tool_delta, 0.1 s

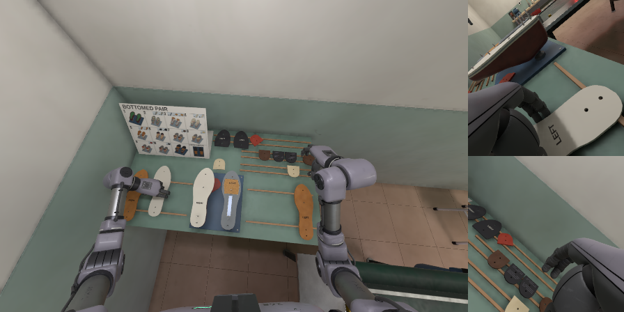R 299 595 223, 0 100 0, -4 0 100, 71, tips 15 4 125, 24 89 125, 5 89 125, -11 40 66, -27 38 59. L -395 836 140, 0 100 0, -99 0 13, 66, tips 15 -6 124, 24 -87 125, 5 -87 125, -11 -40 66, -27 -38 59. Base. Camera 1652, 0 92 39, 100 0 0

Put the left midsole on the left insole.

Rt500500500i500500500m500500500r500500500l500500500 L500500500500500500493t500498500i500505500m500504500r500500500l500500500 B500500500
